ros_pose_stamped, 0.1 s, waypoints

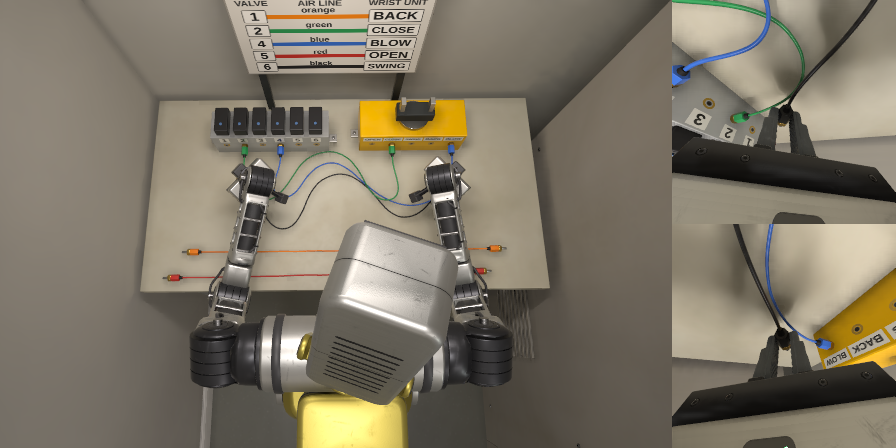R 484 -286 895, 32 -36 -87, 75 66 0, 17. L 482 273 895, 33 38 -87, -76 65 0, 17. Base. Camera 76 23 2001, 25 0 -97, 0 -100 0
right_pose: {position: {x: 0.4839, y: -0.2863, z: 0.8953}, orientation: {x: 0.398, y: 0.882, z: -0.104, w: 0.228}}
right_gripper: {position: 0.0171}
left_pose: {position: {x: 0.4822, y: 0.2729, z: 0.8952}, orientation: {x: -0.404, y: 0.878, z: 0.107, w: 0.235}}
left_gripper: {position: 0.0170}
base: {forward: 0.0000, left: 0.0000, turn_left: 0.000}

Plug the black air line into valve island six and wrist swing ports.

right_pose: {position: {x: 0.4889, y: -0.2731, z: 0.8960}, orientation: {x: 0.356, y: 0.900, z: -0.094, w: 0.234}}
right_gripper: {position: 0.0000}
left_pose: {position: {x: 0.4866, y: 0.2470, z: 0.8966}, orientation: {x: -0.362, y: 0.896, z: 0.093, w: 0.239}}
left_gripper: {position: 0.0001}
base: {forward: -0.0004, left: 0.0000, turn_left: 0.000}
